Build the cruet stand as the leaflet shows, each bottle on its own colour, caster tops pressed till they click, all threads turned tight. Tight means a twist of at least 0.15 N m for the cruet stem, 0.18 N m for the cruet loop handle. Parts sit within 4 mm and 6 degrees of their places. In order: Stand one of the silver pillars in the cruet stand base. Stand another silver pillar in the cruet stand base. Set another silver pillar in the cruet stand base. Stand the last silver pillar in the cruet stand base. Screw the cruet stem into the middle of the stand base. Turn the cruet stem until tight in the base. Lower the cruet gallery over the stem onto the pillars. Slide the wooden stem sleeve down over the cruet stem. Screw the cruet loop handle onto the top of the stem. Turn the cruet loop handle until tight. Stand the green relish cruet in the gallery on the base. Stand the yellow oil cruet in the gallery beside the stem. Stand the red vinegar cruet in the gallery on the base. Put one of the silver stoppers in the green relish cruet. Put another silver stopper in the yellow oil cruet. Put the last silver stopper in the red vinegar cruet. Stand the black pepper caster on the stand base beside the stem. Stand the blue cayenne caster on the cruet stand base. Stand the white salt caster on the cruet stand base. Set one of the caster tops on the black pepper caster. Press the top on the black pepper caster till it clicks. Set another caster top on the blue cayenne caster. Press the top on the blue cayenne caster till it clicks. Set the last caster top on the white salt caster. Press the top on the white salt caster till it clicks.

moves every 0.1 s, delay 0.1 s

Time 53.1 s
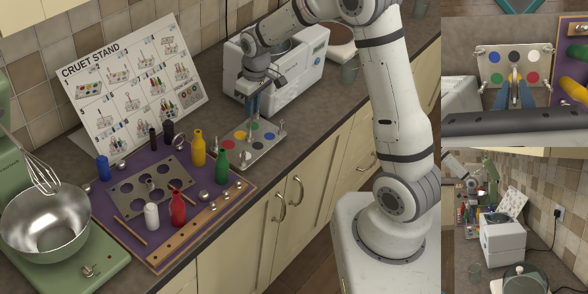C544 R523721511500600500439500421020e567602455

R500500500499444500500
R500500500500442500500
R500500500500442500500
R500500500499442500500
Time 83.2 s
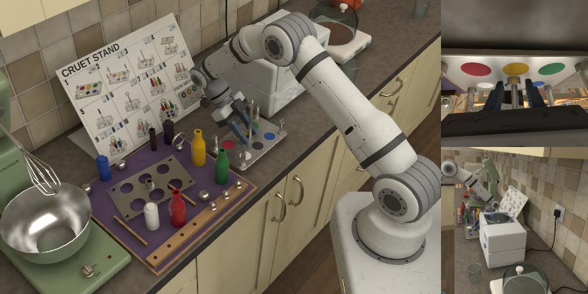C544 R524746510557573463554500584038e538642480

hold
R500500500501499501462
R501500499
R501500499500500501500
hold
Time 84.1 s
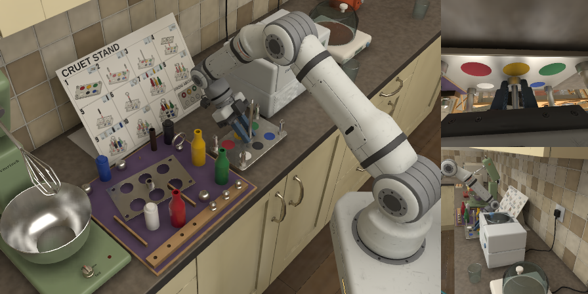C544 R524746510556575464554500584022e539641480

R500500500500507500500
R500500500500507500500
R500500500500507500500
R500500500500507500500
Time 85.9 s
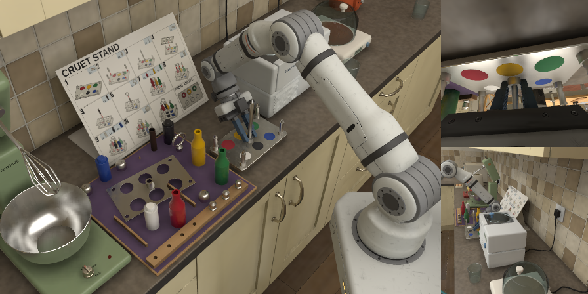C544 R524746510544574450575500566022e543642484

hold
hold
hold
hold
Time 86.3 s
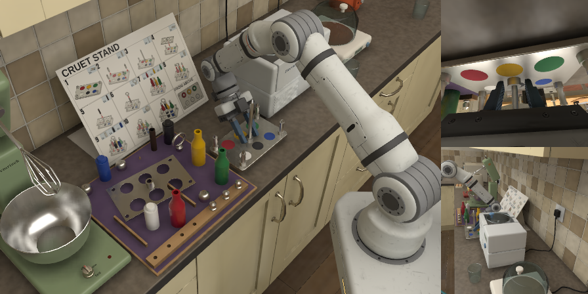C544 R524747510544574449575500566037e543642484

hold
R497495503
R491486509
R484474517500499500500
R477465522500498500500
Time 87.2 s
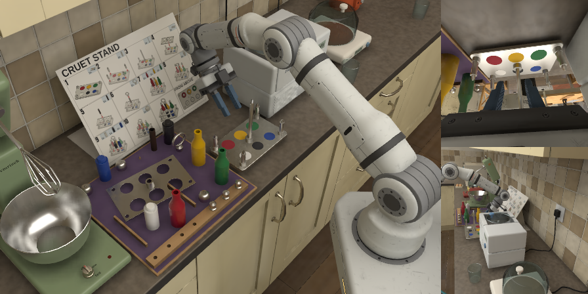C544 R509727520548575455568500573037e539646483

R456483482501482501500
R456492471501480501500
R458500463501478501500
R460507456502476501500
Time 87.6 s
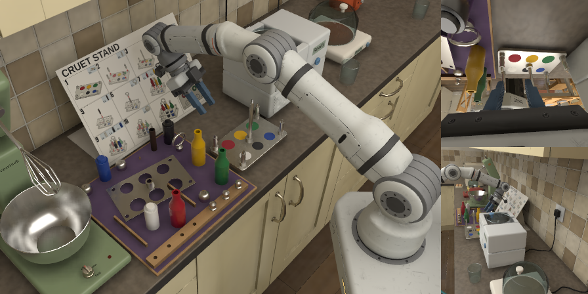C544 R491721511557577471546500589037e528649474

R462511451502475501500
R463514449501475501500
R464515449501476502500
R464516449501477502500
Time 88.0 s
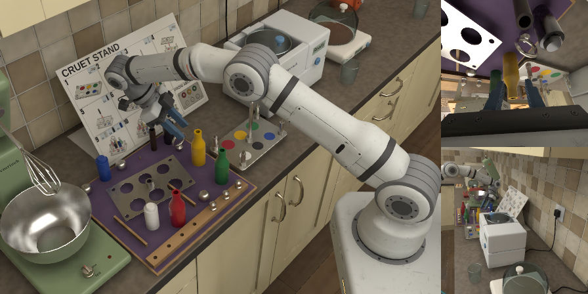C544 R475726491563578494512498599037e518648457

R465516450500479502500
R466516451500481502500
R471516459500486502500
R479516471500491501500
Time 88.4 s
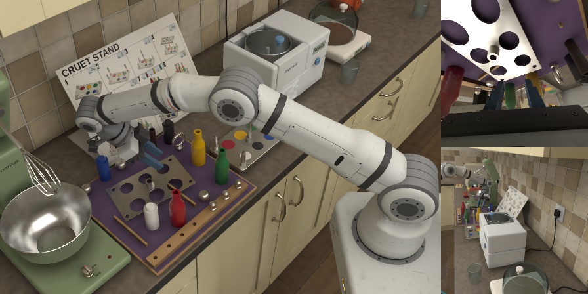C544 R461732470559579513482497598037e510650441

R488513484500495501500
hold
R500501499500500500500
hold
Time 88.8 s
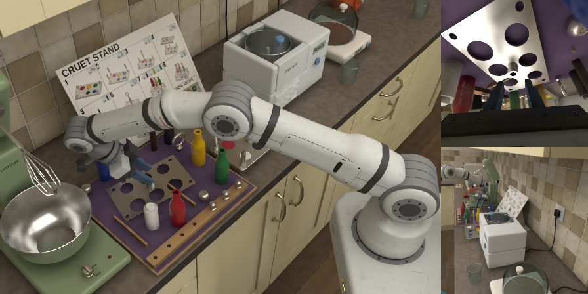C544 R456736463558580517476496597037e507655434

hold
R501505500
R502511500499500501500
R501516500
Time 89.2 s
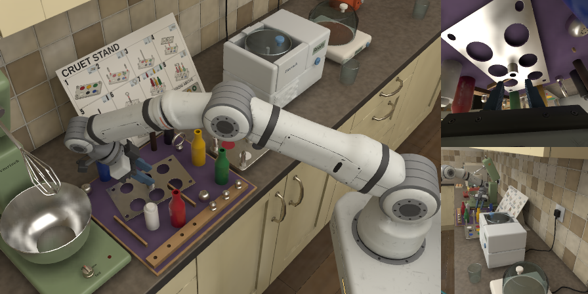C544 R456738463558580517476497597037e507655435

R500515500
R500513500
R500509500
R501505500
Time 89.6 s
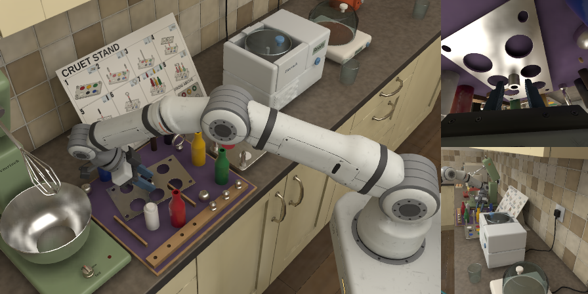C544 R457744463557580516476497597037e506658435

hold
R500500500
hold
R500500500500500500463
hold
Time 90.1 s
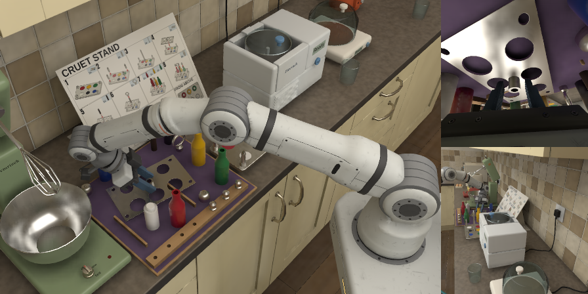C544 R457745464557580516476497597037e505659435

hold
hold
hold
hold
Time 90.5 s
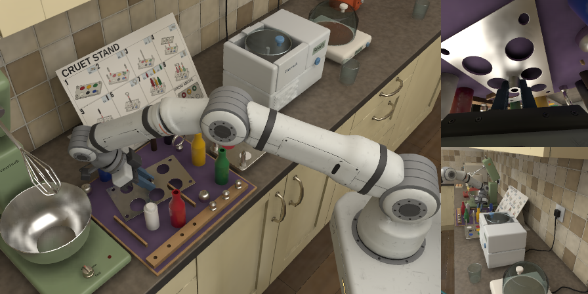C544 R457745463557580516476497597019e505659435

R500498500
R500489500
R500476500500501500500
R500460500500503500500
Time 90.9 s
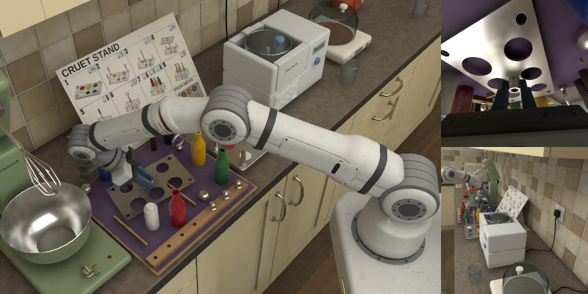C544 R456742463557580516476497597019e506658435

R500451501500505500500
R502453501500511500500
R505462502500516500500
R508470505500519500500
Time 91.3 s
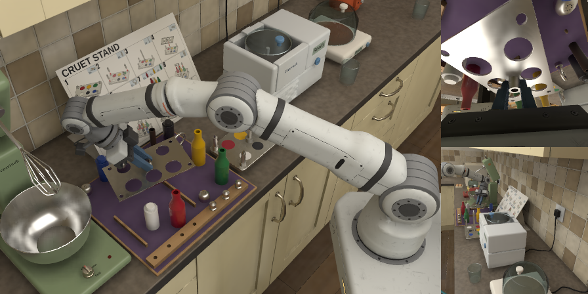C544 R457724464559581509488497599019e509650436

R511475507500519500500
R514479508500519501500
R516483510500519501500
R517487510500519500500
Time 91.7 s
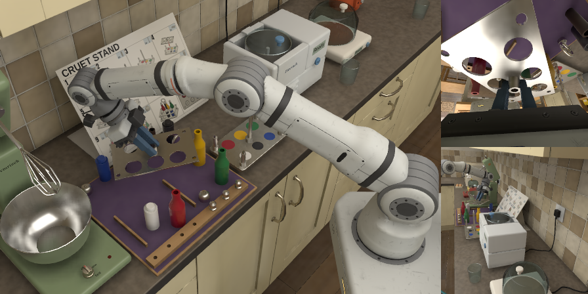C544 R462715467558581493516498599019e513645442

R516489511500519500500
R516491511500519501500
R517492511500519501500
R517493510500519501500
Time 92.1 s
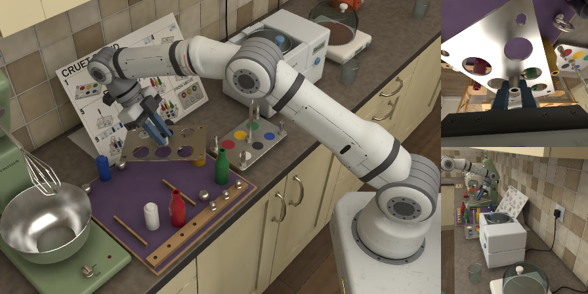C544 R468711471553582477543498590019e519639448

R516495510500519500500
R515495510500519500500
R515495510500519500500
R515495510501519501500
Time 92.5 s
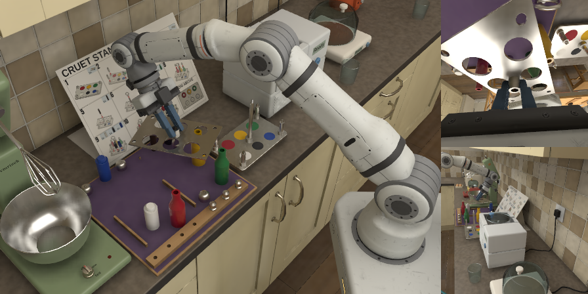C544 R475709476544582463566498575019e525632454

R515495510501519501500
R515495510501519500500
R515496510500519500500
R514495510500519501500
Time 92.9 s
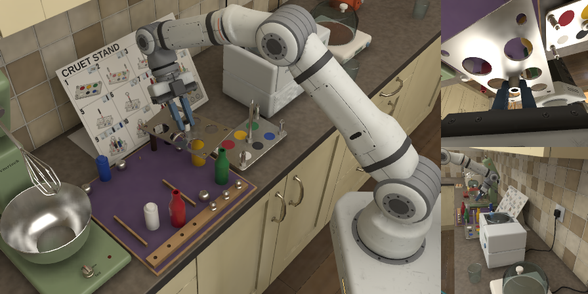C544 R481707480532582453584498554019e533626458

R515495510500519501500
R515495510501519500500
R515496510501519500500
R514495510501519500500
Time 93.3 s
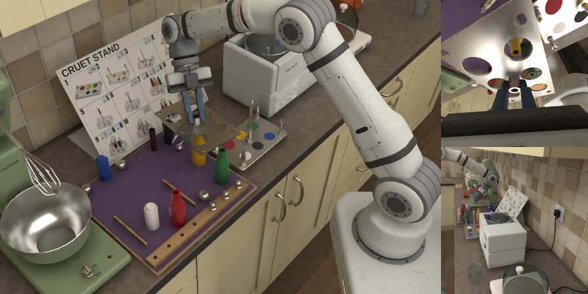C544 R487706484516583447596499528019e542620461

R514495510501519500500
R515495510501519500500
R515495510500519500500
R515495510500519501500
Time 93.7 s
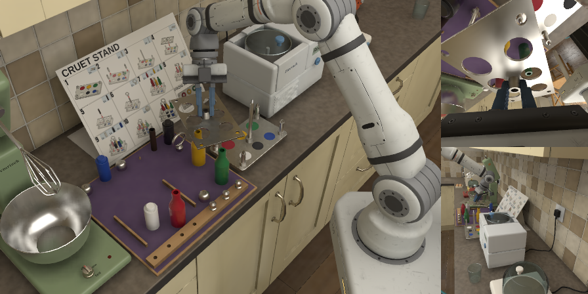C544 R493704489501584445600499500019e550614462

R515495511501519500500
R515495511501519500500
R515495511501519500500
R516495512501519500500
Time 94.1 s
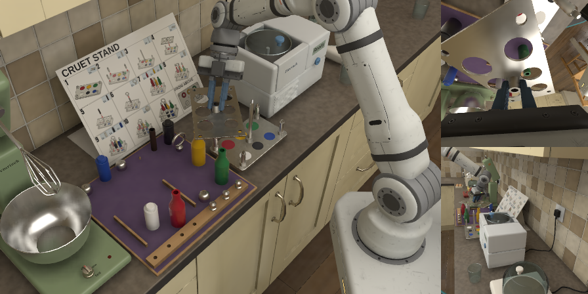C544 R499703493485584448596500472019e559609461

R516495512501519500500
R517495512501519500500
R518495512501518500500
R518494513500518500500
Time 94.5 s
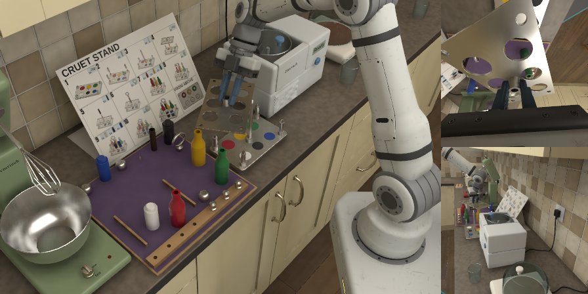C544 R506701499471584455584500446019e567604459

R519494514500519500500
R520494515501519499500
R522494515501519499500
R524496516501519500500
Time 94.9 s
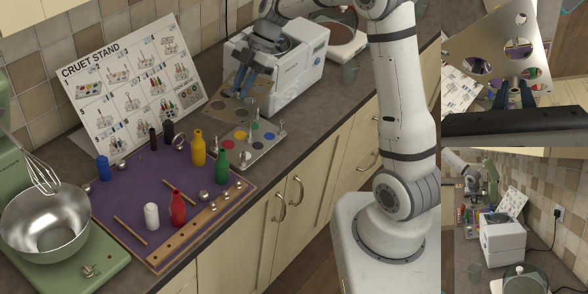C544 R514699505461585465566500425019e575600457

R524499517500517500500
R516508512500512499500
R507516505500507499500
R501513501500503500500
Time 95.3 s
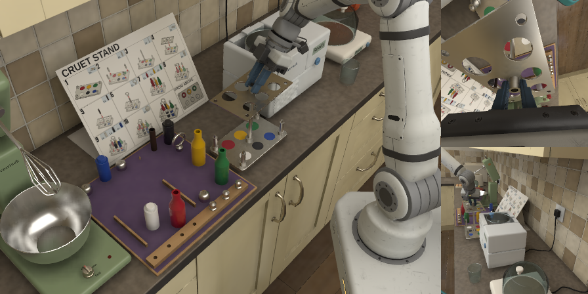C544 R522701511454585475549500413019e581598455

hold
R501499500
hold
R500500500500501500500
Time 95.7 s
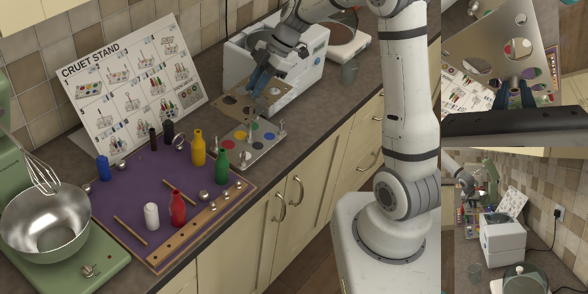C544 R522703511454585475547500412019e580599456

R501507500500502500500
R501514500499502500500
R501520501
R500523501
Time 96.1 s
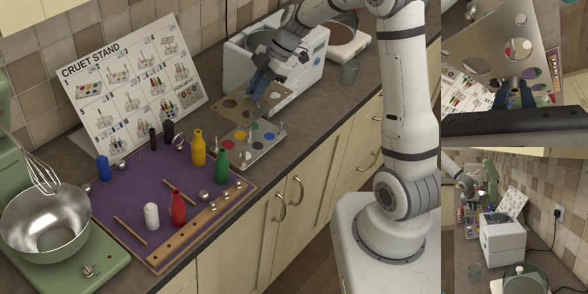C544 R522707511453585476545500411019e580599457

R500524500
R501524499
R500523500
R500523500
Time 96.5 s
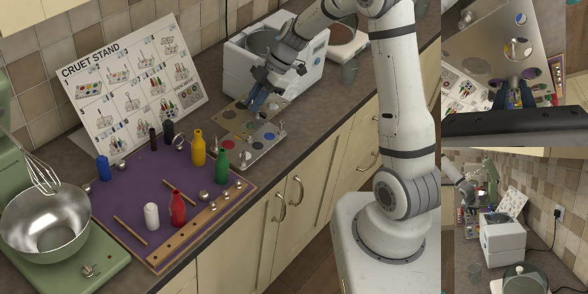C544 R522718511453585476545499411019e577603463

R500523500
R500523500
R501522500
R500520500500501501500
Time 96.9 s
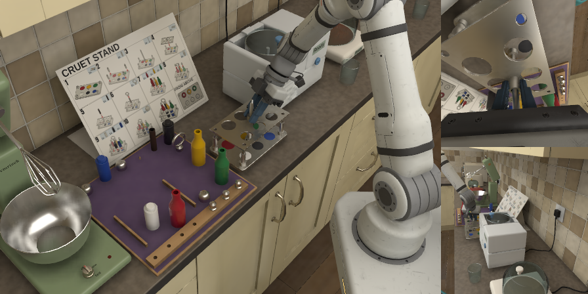C544 R522728511453585476545499411019e575607469

R500515499
R501509500500500500500
R501504500
hold
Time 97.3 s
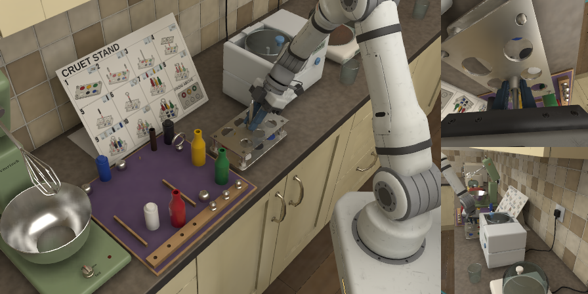C544 R522734511453585476545500411019e573610472

R500500499499500500500
hold
R500499500500500500500
hold
hold
hold
R500500500500500500513
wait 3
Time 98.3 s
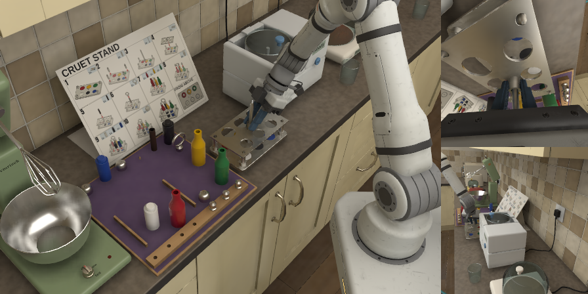C544 R522734511453585476545500411024e573610473

R501499500
R505491502499500500500
R511480505
R520465509
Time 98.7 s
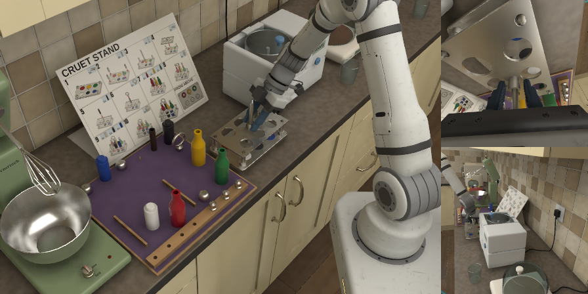C544 R523733511453585476545500411032e574610472

R527453512
R525447513501497498500
R517448512502493496500
R492461506503490494500
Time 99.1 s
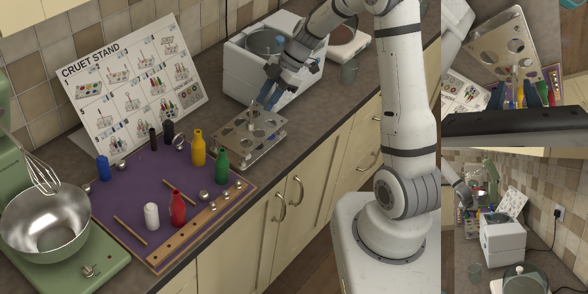C544 R532715516453585476546500411032e582603464

R466477498504488493500
R445493492505485492500
R437502490506483492500
R436506489508481492500
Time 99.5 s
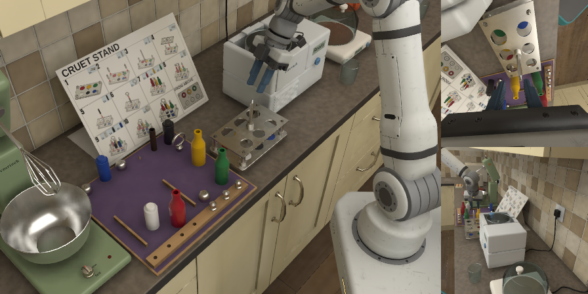C544 R521703516466590474561500420032e576601460

R436506488509480492500
R435506488510480492500
R434507489510480493500
R435507488511480494500
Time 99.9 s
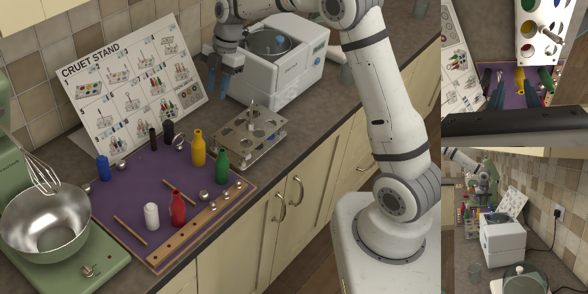C544 R494706511485597479581500441032e559608460

R435506488511481495500
R437507488510483496500
R441512490509485497500
R455525492507488498500
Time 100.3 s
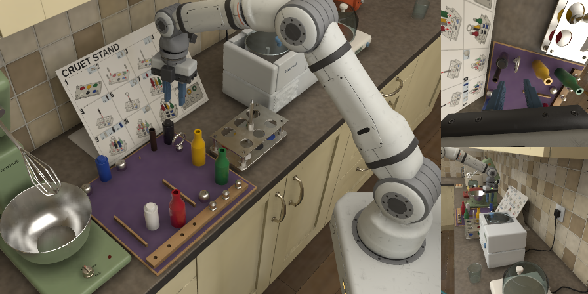C544 R467709505498600491594499465032e540620458

R471537494505491499500
R487540498503494500500
R496534500
R500521500
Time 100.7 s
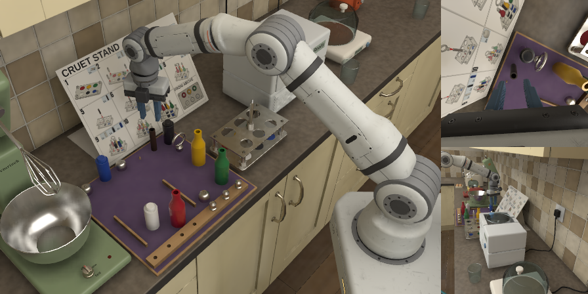C544 R453722502501600499598499478032e528632457

hold
hold
R501499500
hold
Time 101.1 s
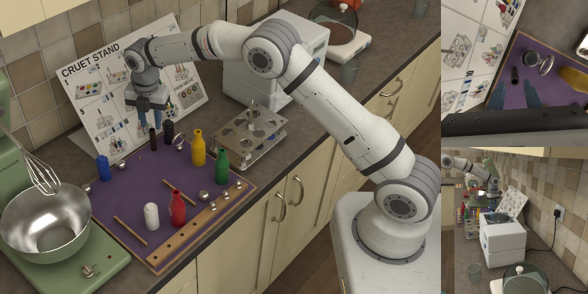C544 R453728502500600499598500479032e527634458

R500505500
R500512499500500501500
R500517499
R500517500
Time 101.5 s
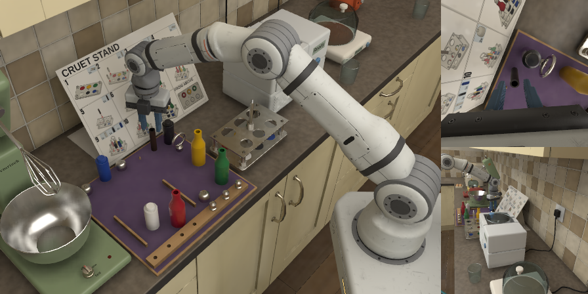C544 R453731502500600499598500479032e526634458

R500515500
R501512500
R501507500
R500502500
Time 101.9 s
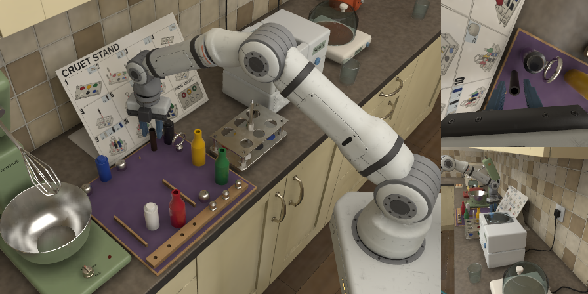C544 R453737502500600499598500479032e525637459

hold
hold
R500499500500500500481
hold
hold
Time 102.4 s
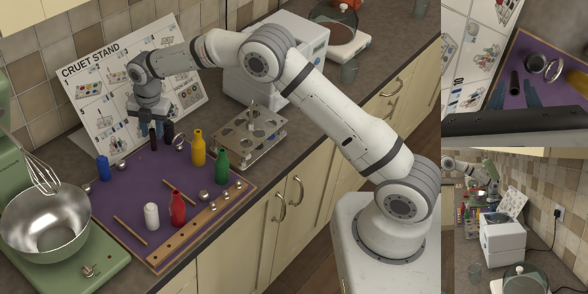C544 R453737502500600499598500479030e525637459

hold
hold
R501491500
R501479500500500500495
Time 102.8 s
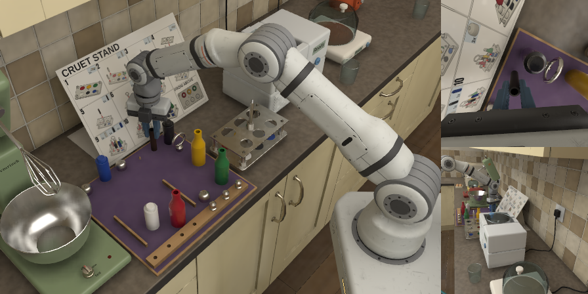C544 R453737502500600499598500479017e525637459

R507463501500496500500
R514453502500490500500
R525450503500485500500
R535454504500482499500
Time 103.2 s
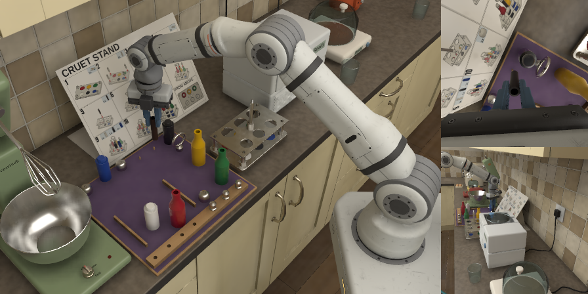C544 R456723503499600500599501485017e530629457

R546460506500478499500
R554465506499474499500
R560471507499472500500
R564476507500471500500
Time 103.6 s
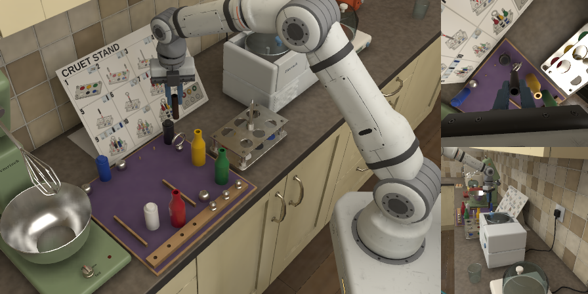C544 R474706505499600500599501517017e544614454

R566479507500471499500
R567480507500472499500
R565481508499475499500
R562483508499479499500
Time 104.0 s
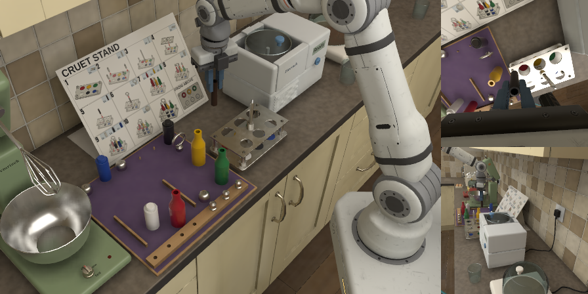C544 R500697508499600500584501555017e563601449

R550490506500485499500
R535498504500490499500
R518502502500495499500
R506502501
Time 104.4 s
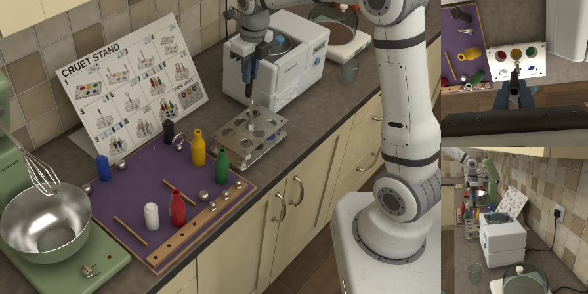C544 R522692511499600499568501573017e575595445

hold
hold
R499507501
R499515500
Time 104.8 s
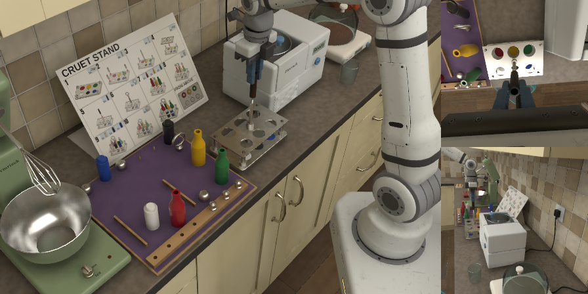C544 R523693511500600499567500574017e576595445

R499521500
R500522500
R500523500
R500524500
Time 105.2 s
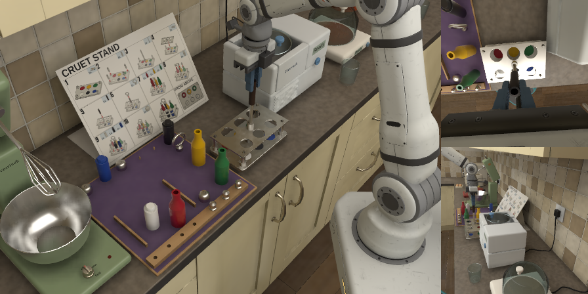C544 R523700511500600499567500574017e573597447

R500524500
R500523500
R500521500
R500519500
